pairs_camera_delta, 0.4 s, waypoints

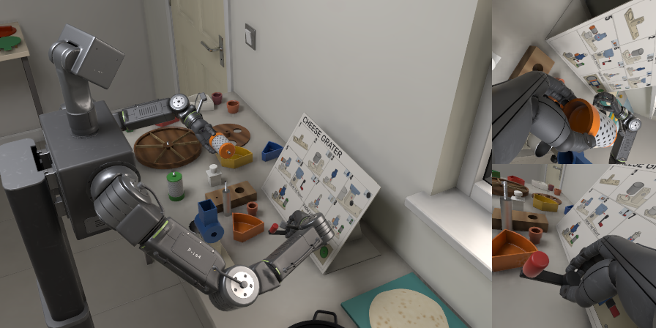R 125 198 1532, -38 59 72, 20 -70 68, 16, tips 13 26 104, 18 55 106, 3 55 105, -10 50 103, -23 51 92. L -87 -75 1676, 41 38 -83, -53 -63 -56, 48, tips 14 -8 105, 17 -68 105, 3 -68 105, -10 -62 102, -23 -64 92. Base. Camera 1151, -2 -81 -59

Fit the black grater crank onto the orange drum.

R: position x=-3 y=-38 z=-7 rotation rx=+6.4 ry=-0.6 rz=+18.7 grip=-15 thumb thumb_x=+1 thumb_y=+14 thumb_z=-5 index index_x=-1 index_y=-9 index_z=-3 middle middle_x=+1 middle_y=-5 middle_z=-2 ring ring_x=+0 ring_y=+0 ring_z=+0 little little_x=+0 little_y=+1 little_z=+0 | L: position x=+0 y=+0 z=+0 rotation rx=+0.0 ry=-0.1 rz=+0.0 grip=-15 thumb thumb_x=+0 thumb_y=-31 thumb_z=-7 index index_x=-1 index_y=+17 index_z=-3 middle middle_x=+1 middle_y=+12 middle_z=-3 ring ring_x=+0 ring_y=+3 ring_z=-1 little little_x=+0 little_y=+0 little_z=+0 | base forward=+0 left=+0 turn_left=+0.0
